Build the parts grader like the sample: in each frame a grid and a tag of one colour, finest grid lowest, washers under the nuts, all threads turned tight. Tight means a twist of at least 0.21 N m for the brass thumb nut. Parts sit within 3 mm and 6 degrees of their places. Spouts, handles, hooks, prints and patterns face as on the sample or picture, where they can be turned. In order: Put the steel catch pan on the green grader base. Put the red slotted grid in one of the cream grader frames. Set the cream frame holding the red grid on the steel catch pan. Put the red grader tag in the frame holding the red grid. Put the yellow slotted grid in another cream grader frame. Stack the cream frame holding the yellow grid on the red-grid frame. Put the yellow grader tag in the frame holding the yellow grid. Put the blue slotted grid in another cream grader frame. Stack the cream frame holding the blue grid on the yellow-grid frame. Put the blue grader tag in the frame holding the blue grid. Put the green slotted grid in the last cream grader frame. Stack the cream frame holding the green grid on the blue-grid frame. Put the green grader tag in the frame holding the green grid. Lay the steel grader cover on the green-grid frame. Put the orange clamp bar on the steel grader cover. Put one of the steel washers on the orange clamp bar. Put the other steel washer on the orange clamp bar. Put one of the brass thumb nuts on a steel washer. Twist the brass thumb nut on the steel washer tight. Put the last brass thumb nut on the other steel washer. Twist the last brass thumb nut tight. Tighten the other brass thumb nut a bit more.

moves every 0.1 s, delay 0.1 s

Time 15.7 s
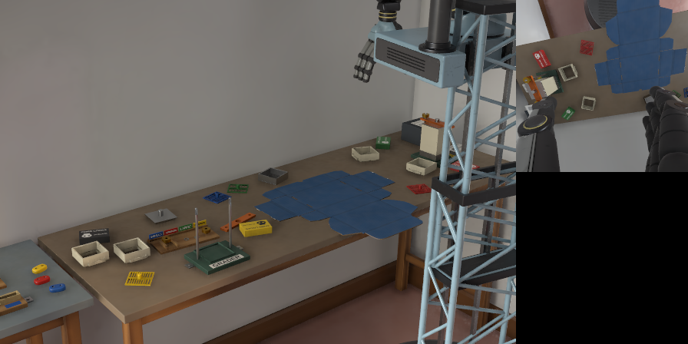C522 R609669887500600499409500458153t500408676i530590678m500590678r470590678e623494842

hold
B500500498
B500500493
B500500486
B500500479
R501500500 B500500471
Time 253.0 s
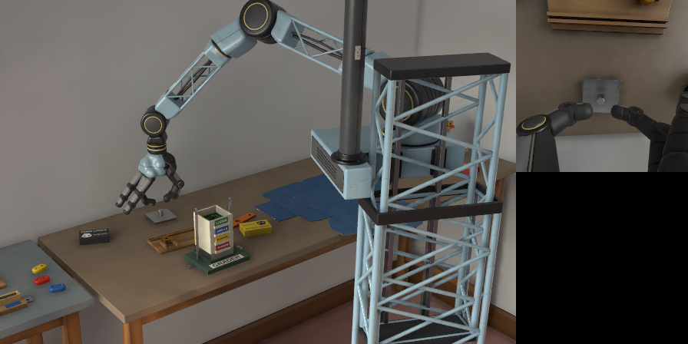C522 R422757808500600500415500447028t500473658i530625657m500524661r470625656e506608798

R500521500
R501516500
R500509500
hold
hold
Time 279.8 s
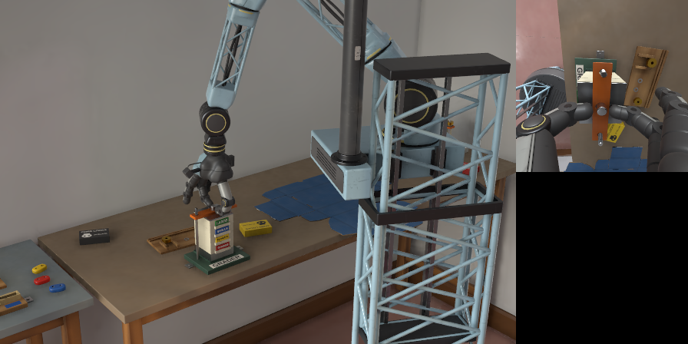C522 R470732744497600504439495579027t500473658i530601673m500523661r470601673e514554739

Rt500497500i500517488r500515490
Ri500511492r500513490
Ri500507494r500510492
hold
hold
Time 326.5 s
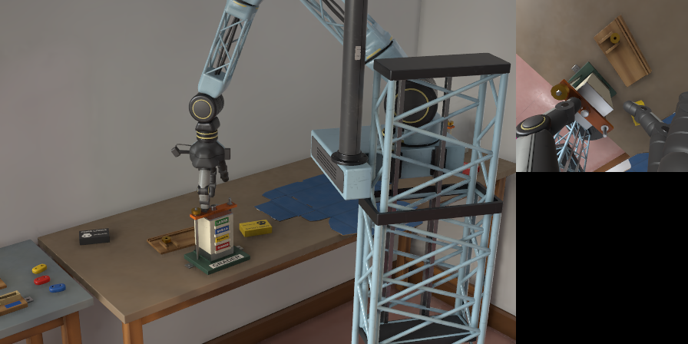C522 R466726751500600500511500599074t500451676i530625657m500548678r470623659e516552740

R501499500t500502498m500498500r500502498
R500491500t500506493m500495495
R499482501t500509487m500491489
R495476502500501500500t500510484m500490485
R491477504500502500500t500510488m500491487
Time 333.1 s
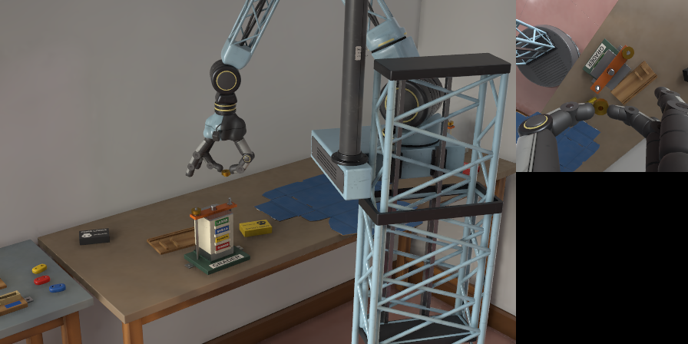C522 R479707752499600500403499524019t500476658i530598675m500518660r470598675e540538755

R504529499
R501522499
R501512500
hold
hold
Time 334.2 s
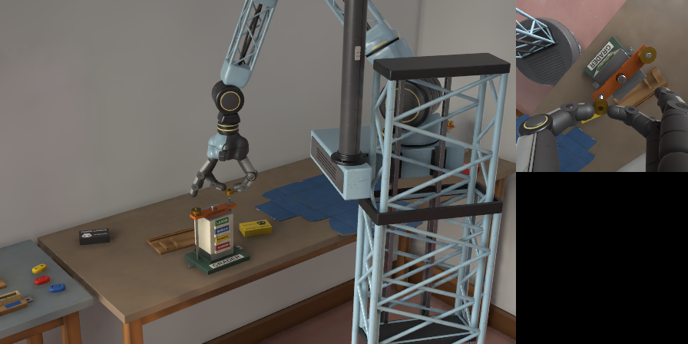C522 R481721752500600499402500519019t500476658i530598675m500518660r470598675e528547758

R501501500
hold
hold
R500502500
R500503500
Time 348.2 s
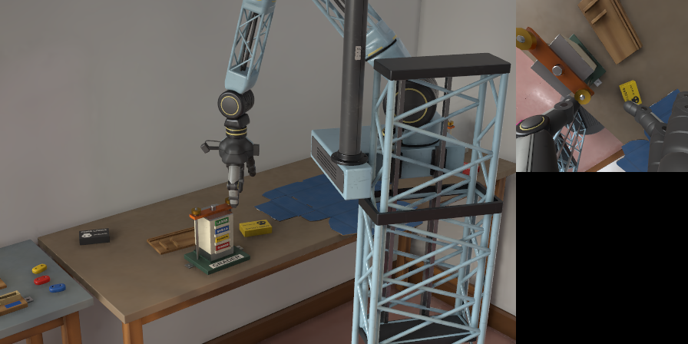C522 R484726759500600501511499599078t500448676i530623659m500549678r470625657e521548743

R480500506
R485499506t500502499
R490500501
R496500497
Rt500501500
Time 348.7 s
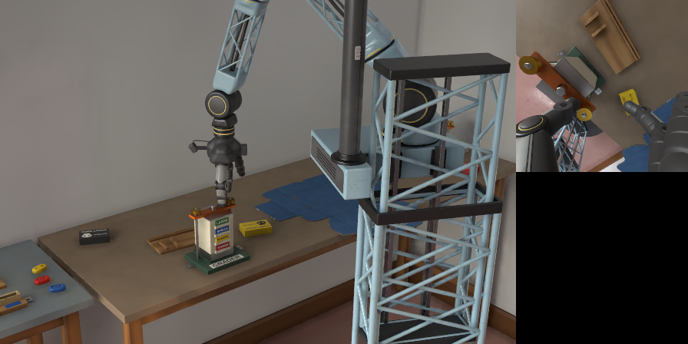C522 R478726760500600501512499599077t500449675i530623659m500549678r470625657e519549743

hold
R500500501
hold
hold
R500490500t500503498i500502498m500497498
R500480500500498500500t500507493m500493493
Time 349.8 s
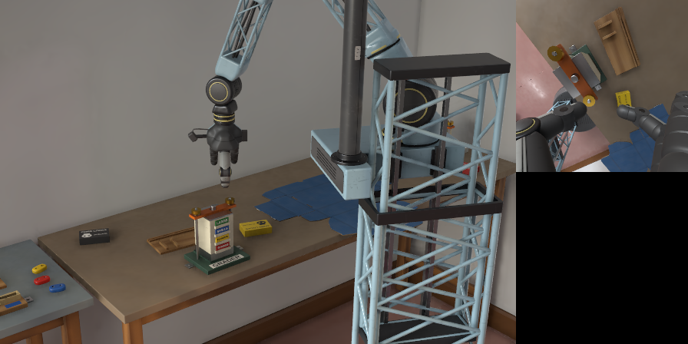C522 R478715758499600501487499599045t500465659i530622660m500533661r470625657e528543742

R503498493500458499500t500503500m500497500
R504500493500457499500m500499500
R504500492500457499500t500495506i500502498m500493498r500499501
R504500493500457500500t500502501i500504496m500498500r500500499
R504501493500457500500
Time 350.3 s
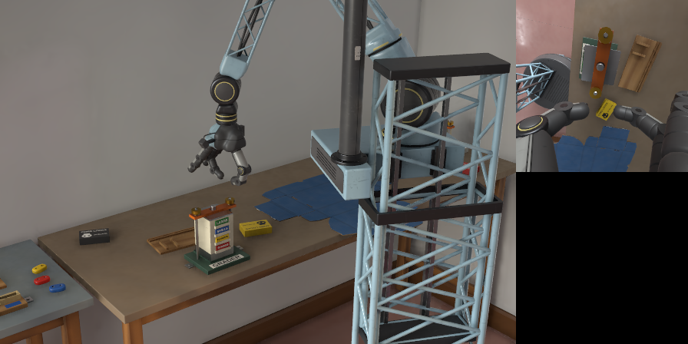C522 R480714755500600501423500564037t500467660i530621660m500527659r470625657e532541749

R504505493500461500500r500501499
R503510494499466499500r500503497
R502517495499475499500i500503497r500503497
R501523497500483500500r500504496
R501524499500492501500r500503497
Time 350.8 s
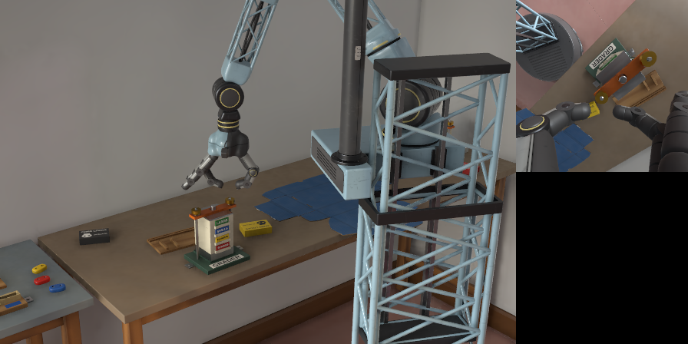C522 R481719752500600500400500510034t500470658i530621660m500527660r470621661e531544756

R501522499
R500519501500500500500i500503497
R500516500r500503497
R500510499
Ri500503497r500503497
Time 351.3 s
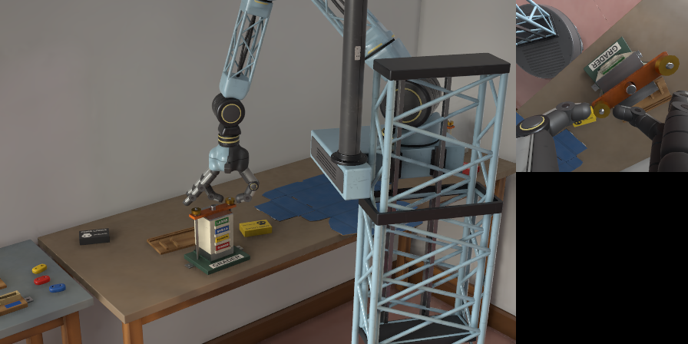C522 R481730751500600500400500505034t500470658i530619662m500527660r470619662e521552756

Rr500503497
Ri500503497r500503497
R500500500500499500500t500502500i500506494m500498500r500507494
R499499501500492500500t500505500i500507494m500495500
R499499503500485500500m500495500
R500499503500488500500t500504500m500495500
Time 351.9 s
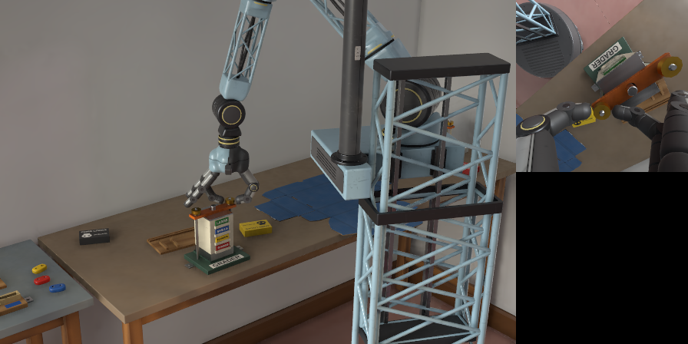C522 R481730752500600500400500498028t500473658i530621661m500524660r470623658e522552758

R500500501t500498500m500495500
Rm500495500
R500500500500500500500t500504497i500499501m500492496r500498501
R501500500t500511495i500496504m500484491r500495505
R501500500500502500500t500516492i500492507m500478486r500493506
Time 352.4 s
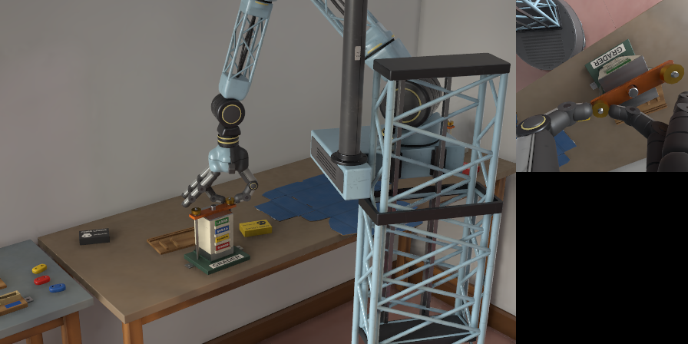C522 R481730752500600500401500490022t500474658i530624658m500519660r470623658e522552758

R501499500500512500500t500514493i500491507r500492506
R501499500500524500500t500515493i500492506m500477487r500492506
R501499500500536500500i500492506r500492506
R501499501500544500500i500492505r500492505
R500499500500548501500r500492505
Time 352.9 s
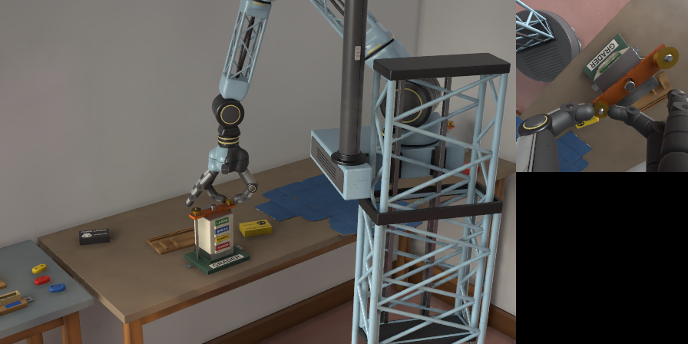C522 R481730752500600500404500528019t500476657i530612668m500519659r470612667e520551753

R500499500500549501500r500492505
R500499501500549501500i500494503r500492505
R500499501500549500500i500493504r500493504
R500499501500548500500
R500499501500548500500i500495502
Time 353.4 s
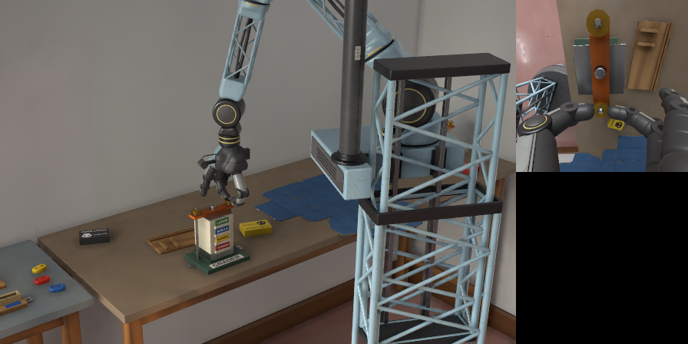C522 R482730752500600500452500588019t500476657i530602673m500519659r470601674e519551745

R500500501500549500500
R500500501500549500500i500497501r500498501
R500499501500549500500i500497501
R500499501500547500500
R500500501500541500500
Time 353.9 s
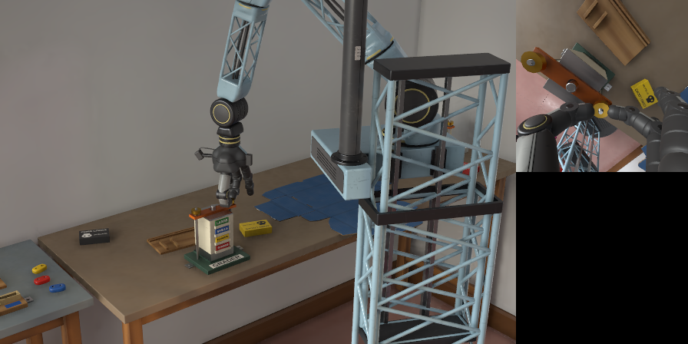C522 R482730752500600500543500590019t500476657i530595676m500519659r470598676e516551734

R500500501500532500500e498501490
R500499501500519500500
hold
hold
R500500502
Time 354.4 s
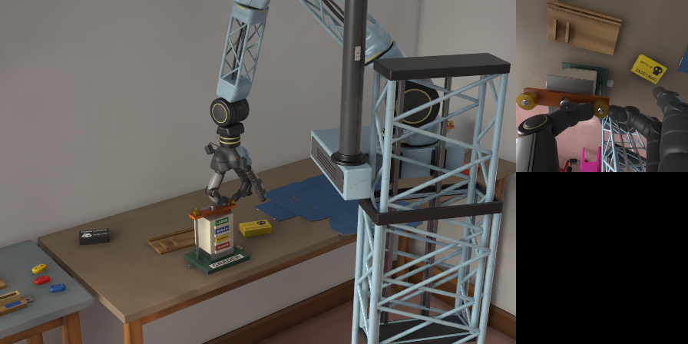C522 R482730752500600500574500567020t500476657i530594676m500519660r470597676e516551732

Rt500511495m500482490
Rt500504498m500493497
Rt500499500m500500501
Rm500501500
hold
Rt500500499m500501499
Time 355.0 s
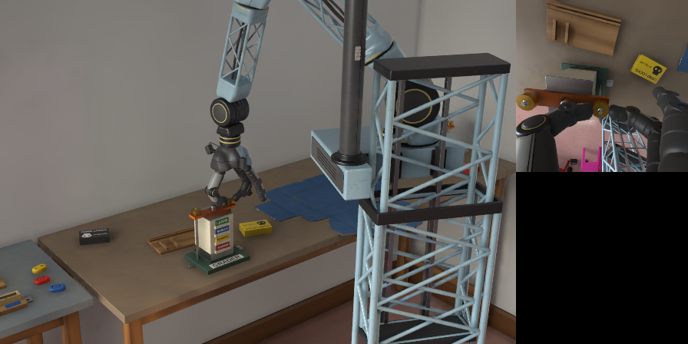C522 R482730752500600500574500567024t500474658i530594676m500521660r470597676e516551732

Rt500497499m500503499
Rt500494500i500510495m500507499r500509495
R500500500i500517491m500506500r500516491
Rt500495501i500517490r500516490
Ri500516489r500513491
Ri500513491
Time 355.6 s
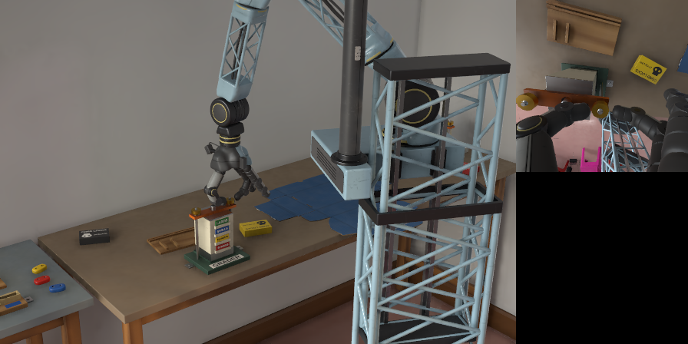C522 R482730752500600500574500567035t500469657i530611667m500527659r470613667e516551732

Ri500509493r500507494
Rt500499501i500506495r500505496
Rt500500501r500505496
R500500500501498500500i500503497r500508493
R500501500501489500500t500501501r500505496
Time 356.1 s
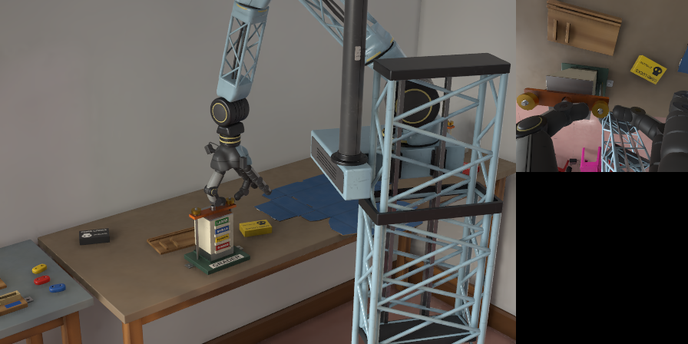C522 R482729752500600500573500568036t500468658i530620661m500527660r470621660e516551732

R500501500501476500500r500503497
R500501501500464499500t500501500i500503497
R500500501500455499500t500501500i500503497
R500500501500451500500t500502499i500503497r500501499
R500499501500450500500i500507494
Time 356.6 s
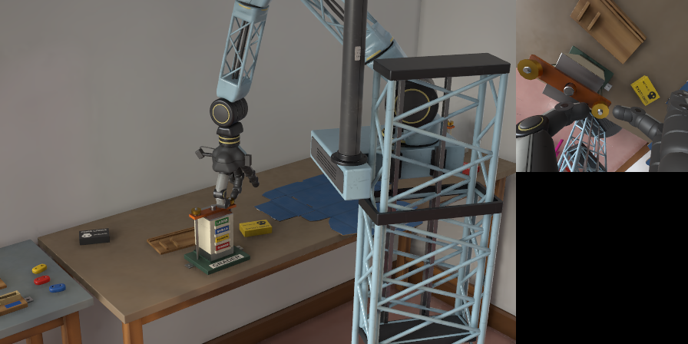C522 R482730753500600500518500598035t500469658i530617663m500527660r470624657e517551739

R499500500500451500500
R499500500500452500500t500501500i500508493
R500500500500459500500t500501500i500503497
R500499500500468500500
R500499499500482500500
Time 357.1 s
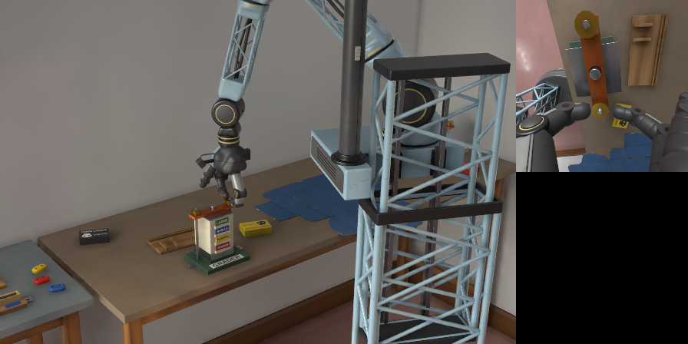C522 R481730753500600500449500586034t500470658i530625657m500527660r470625657e519551745

R500500500500493500500
hold
hold
Rt500502500m500499501
Rt500505500m500496501
Rm500495500
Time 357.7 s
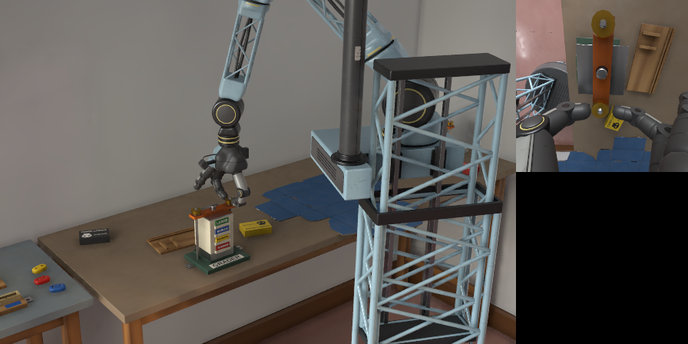C522 R481730753500600500439500580031t500472658i530625657m500526660r470625657e519551747

Rt500501500m500495500
Rt500498500m500495500
Rm500495500
Rm500495500
Rt500503499i500499501m500496498r500499501
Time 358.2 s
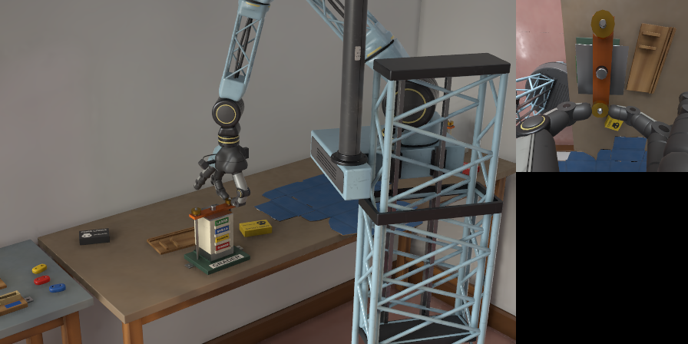C522 R481730753500600500440500580024t500471658i530625657m500519661r470625657e519551747

Rt500510496i500494505m500488493r500494505
Rt500515493i500493506m500480487r500493506
R501500499500501500500t500515492i500492506m500478486r500492506
R501499500500507500500t500515493i500492506m500476487r500492506
R501499500500516500500i500492506r500492506
R501499499500528500500i500492505r500492505
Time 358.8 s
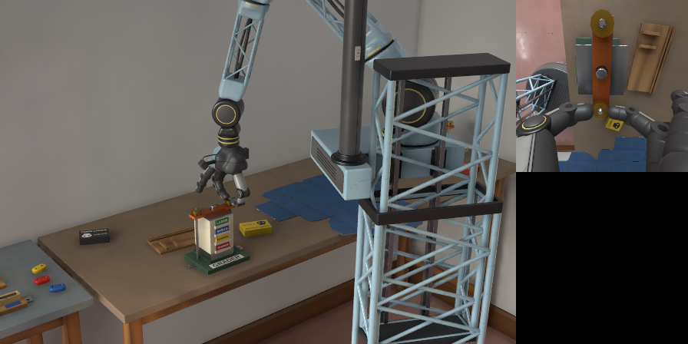C522 R481730753500600500442500582020t500475657i530616664m500518659r470615664e519551747

R501500499500538501500i500492505m500476486r500492505
R501500499500544501500i500492505r500492505
R498500499500544501500i500492505r500492505
R496500499500538500500i500492505r500492504
R496500500500530500500i500493503r500494503
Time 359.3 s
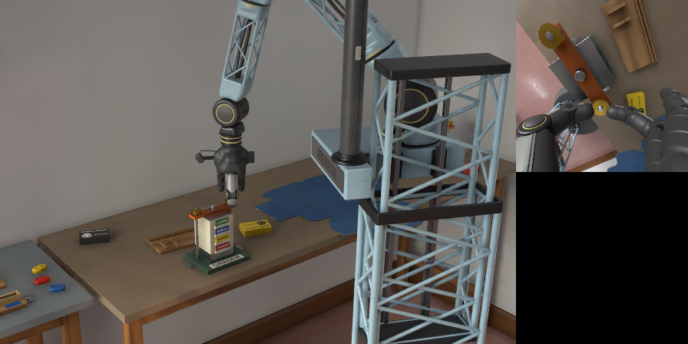C522 R483730752500600499508501600019t500476657i530602673m500517660r470602673e518550740

R498500500501517500500r500495502
R498500500501507500500
Ri500498501r500497501
hold
R498501501501504500500
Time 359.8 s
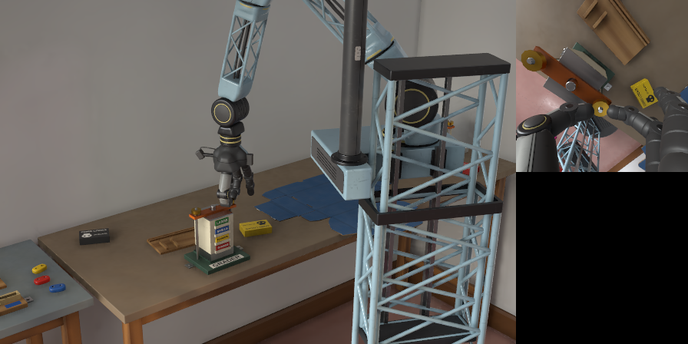C522 R482729752500600499527501596019t500476657i530596675m500518660r470596676e517550738

R498501500501518500500
R498501500500531500500
R498501501500525500500
R498501501501512500500
hold
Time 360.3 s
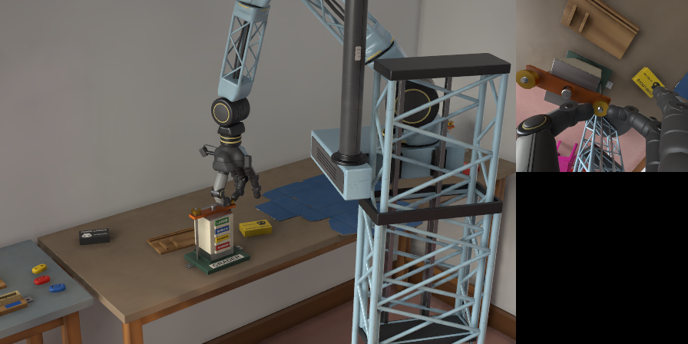C522 R483730752500600499553501585019t500475657i530595676m500518660r470595676e517551735

hold
Rt500511495m500482490
Rt500504498m500493497
Rt500499500m500499500
Rm500499500
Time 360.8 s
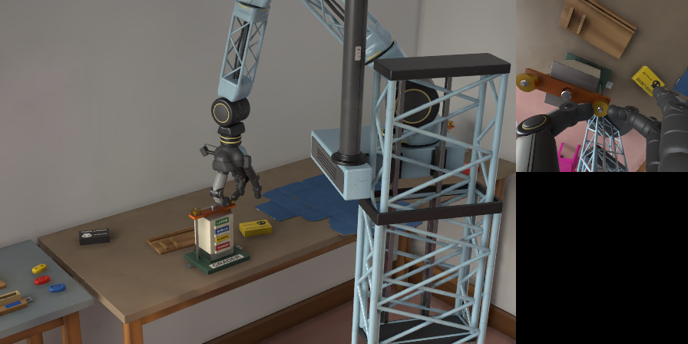C522 R482729752500600500555500584021t500475657i530595676m500519660r470595676e517551734

Rt500499500m500500499
Rt500499500m500501500
Rt500497500m500502500
Rt500494501i500510495m500508500r500510495
R500500500t500494501i500517491m500509500r500517491
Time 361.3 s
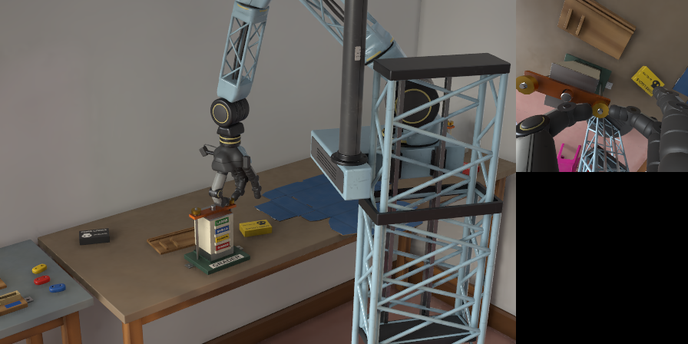C522 R482730752500600500556500583028t500471657i530597675m500522660r470597675e516551733

Rt500497501i500517490m500505500r500517490
Rt500501500i500516489m500501500r500516490
Rt500503500i500514490r500513491
Ri500510492m500499500r500510492
Ri500506495
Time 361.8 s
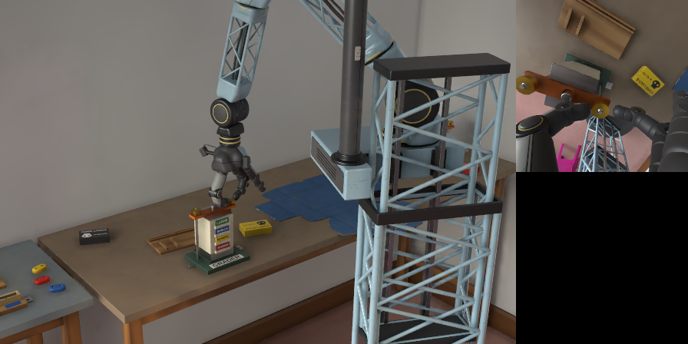C522 R482730752500600500556500583034t500470658i530620661m500527660r470621661e516551733

Rr500503497
Rr500504496
hold
R500498500t500499500m500501500
R500489500r500503497e508492500
R500479500500499500500e516485496
R500472500500495500500
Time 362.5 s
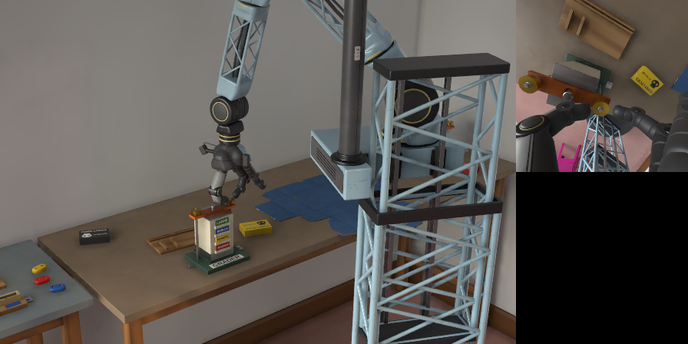C522 R482726752500600500555500583034t500470658i530624657m500528660r470621660e519548733

R499471498500490500500
R495477496500480500500r500503497
R493484494500471499500
R491492493500463499500
R490496492500458500500r500503497
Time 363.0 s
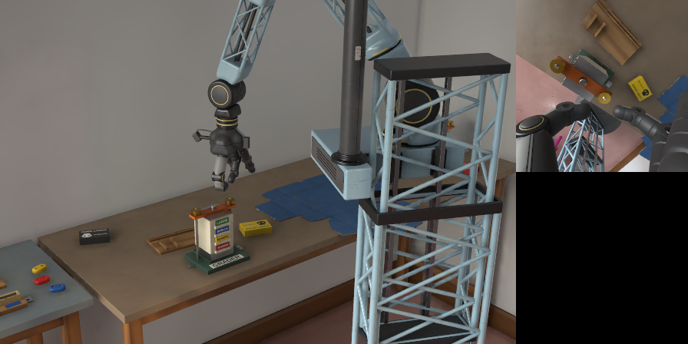C522 R479715750500600500519500598034t500470658i530624657m500528660r470620661e527542732

R489499491500455500500
R489499491500454500500r500503497
R489500491500455500500r500503497
R489499491500455500500r500503497
R490499491500455500500r500503497
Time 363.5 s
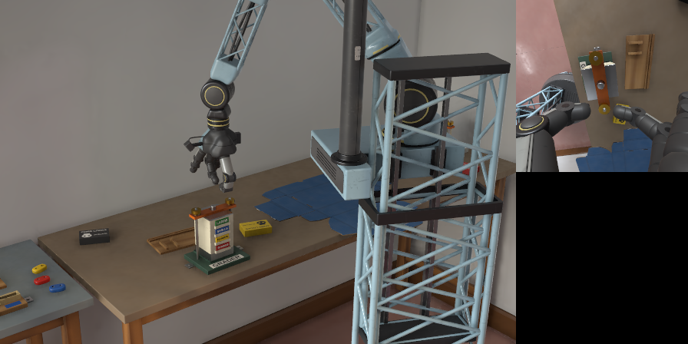C522 R474715745500600500442500581034t500470658i530624657m500528660r470617664e527543739

R489499491500455500500
R489499491500455500500r500505496
R489499491500455500500r500506495
R489499491500455500500r500506495
R489500491500455500500r500505496
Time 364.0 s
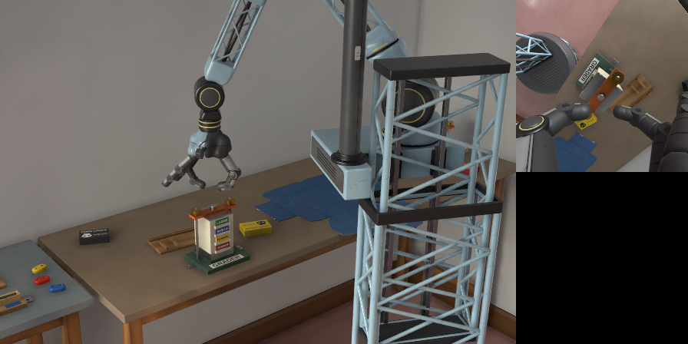C522 R468715741500600500401500514034t500470658i530624657m500528660r470619662e526545746

R489500491500455500500r500505496
R489499491500455500500r500504496
R489499492500455500500
R490500492500456500500r500503497
R490503492500459500500r500505496
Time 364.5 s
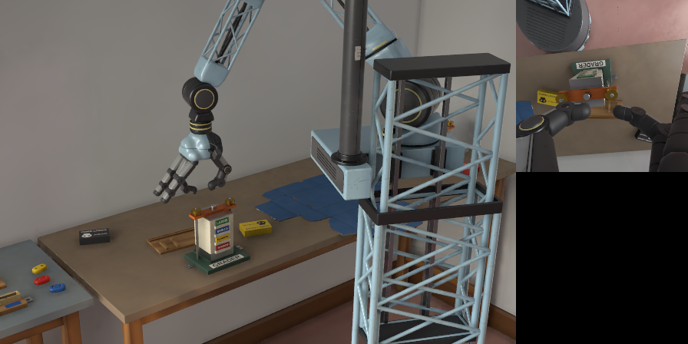C522 R463714737500600500417500444034t500470658i530624657m500528660r470621660e525548754

R491507492500463500500
R493515494500471500500r500503497
R496522497500480500500
R498525498500490500500
R499524499
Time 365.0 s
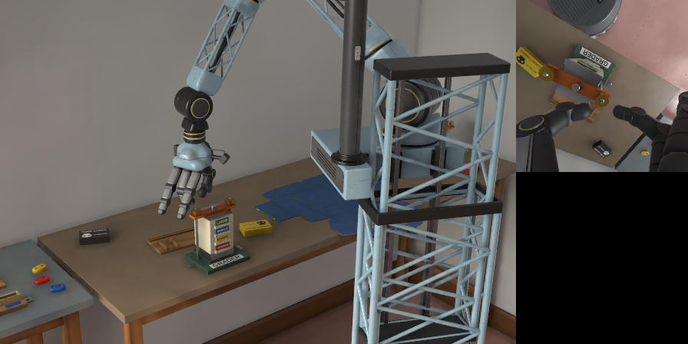C522 R459723733500600500457500409034t500470658i530624657m500528660r470625657e518557761

R500521500500500501500
R500517500
R501510500
hold
R501499500500500500500
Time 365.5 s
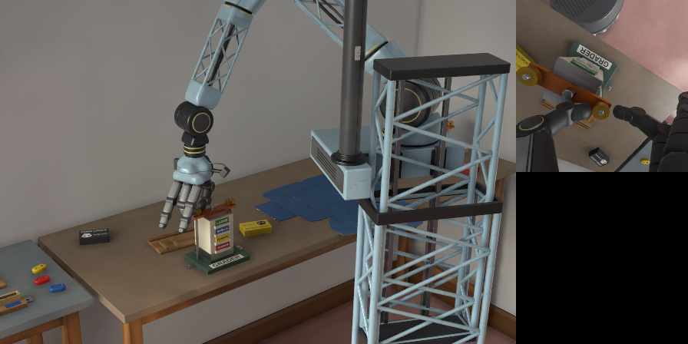C522 R459730733500600500458500409034t500470658i530624657m500528660r470625656e513561760

hold
R500499500500501500500t500502500m500498500
R499500500500506500500t500505500m500495500
R498499501500511500500m500495500
R498499500500509500500t500504500m500495500
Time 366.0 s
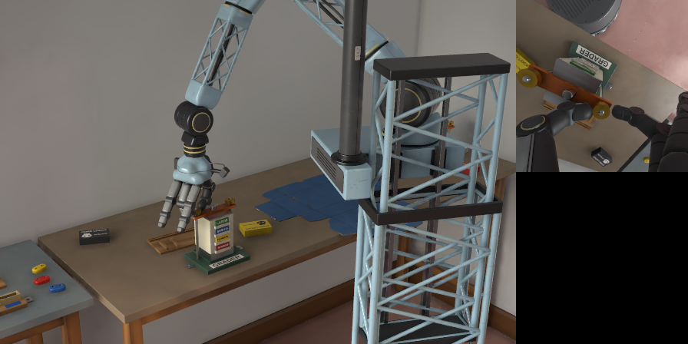C522 R459730734500600500451500413028t500473658i530624657m500524660r470625656e513561759

Rt500498500m500495500
Rm500495500
Rt500502499m500496498r500499501
Rt500509496i500495504m500488493r500494505
R501500501500502500500t500515493i500493506m500480488r500493506
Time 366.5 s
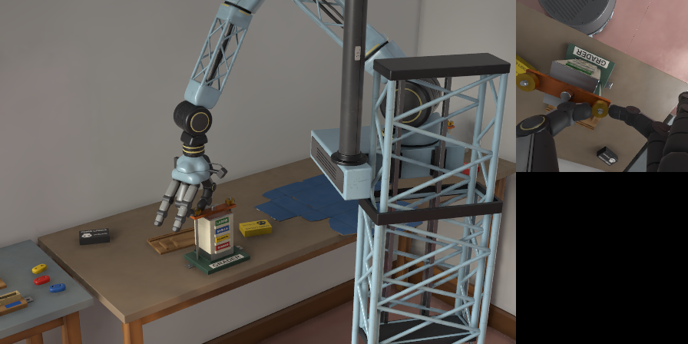C522 R458729733500600500448500415024t500472658i530624657m500520660r470625657e513561758

R501500501500511500500t500515492i500492506m500478487r500492506
R500499500500522500500t500516493i500492506m500477487r500492506
R500499500499533500500i500492506r500492506
R500499500499541500500i500492505r500492505
R500500501500545500500t500514493i500492505r500492505
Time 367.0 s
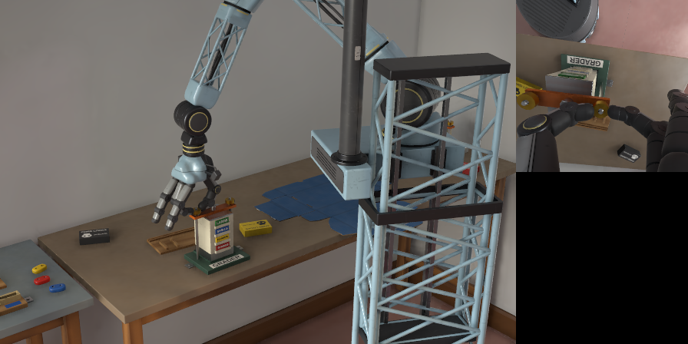C522 R458729734500600500417500444019t500476657i530611668m500519659r470611667e512559753

R500500500500546500500i500492505r500492505
R500500500500546501500i500492505r500492505
R500500500500546501500i500492505r500492505
R500500500500545500500i500493503r500492504
R500500500500545500500
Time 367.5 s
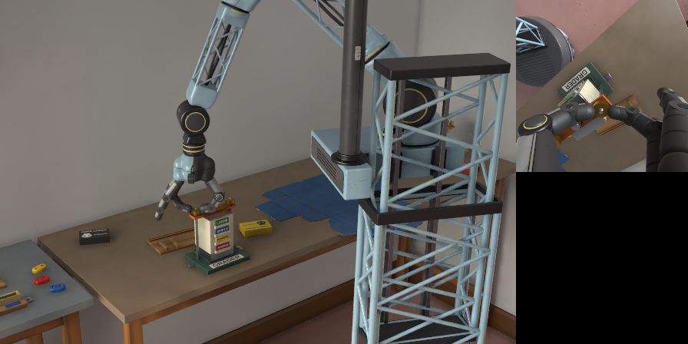C522 R458729734500600500402500522019t500477657i530599675m500518659r470599675e511557741

R500500500500546500500
R500500500500545500500i500498501r500498501
R500500500500538500500
R500500500500530501500
R500500500500517501500
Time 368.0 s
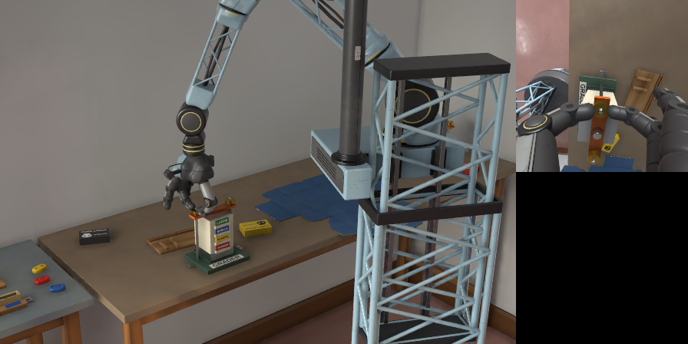C522 R458729734500600500440500580019t500477657i530595676m500518659r470595676e511556732

R500500499500507500500
hold
hold
R500500500500508500500
R500500500500517500500
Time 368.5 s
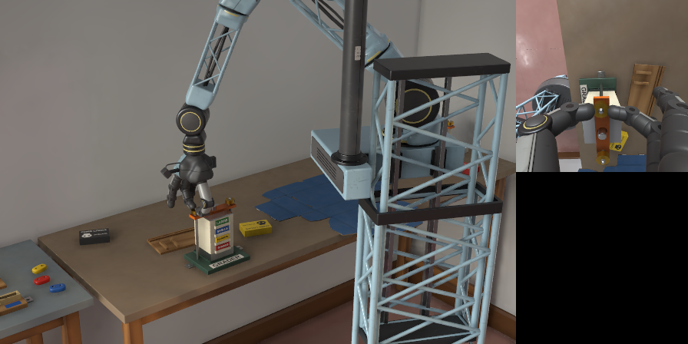C522 R458729734500600500445500584019t500477657i530595676m500518659r470595676e510556731

R500500500500526500500
R500500500500531500500
R500500500500534500500
R501501500500534500500
R501500500500530500500
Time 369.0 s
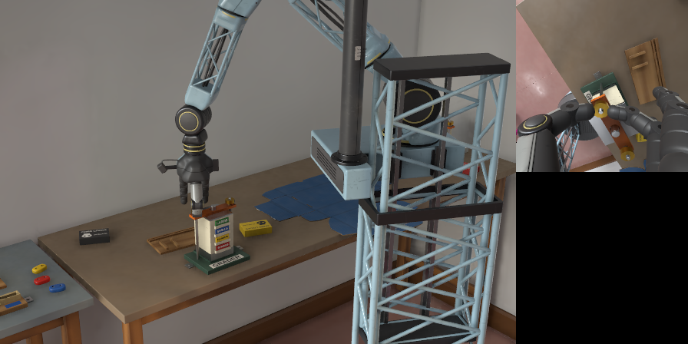C522 R459729735500600500497500600019t500477657i530595676m500519659r470595676e510556724

R500500500500524500500
R500501500500514500500
hold
hold
Rt500510495m500483491
